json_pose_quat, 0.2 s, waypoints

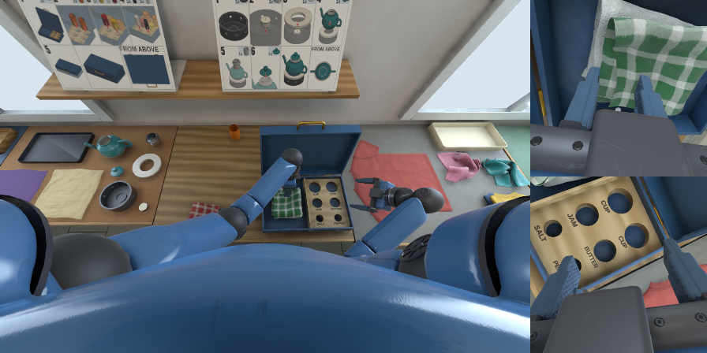R 375 -360 194, 40 48 -78, 91 -26 31, 93. L 439 -99 78, -14 0 -99, -99 0 14, 40. Base. Head 0 63. Camera 94 0 892, 45 0 -89, 0 -100 0
{"right": {"position": [0.375, -0.360, 0.194], "rotation": [0.059, -0.723, -0.604, -0.330], "gripper": 0.093}, "left": {"position": [0.439, -0.099, 0.078], "rotation": [0.051, 0.706, -0.705, -0.048], "gripper": 0.040}, "base": [0.000, 0.000, 0.000], "head": [0.002, 1.099]}

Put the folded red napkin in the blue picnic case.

{"left": {"position": [0.441, -0.098, 0.093], "rotation": [0.021, 0.707, -0.706, -0.018], "gripper": 0.060}}
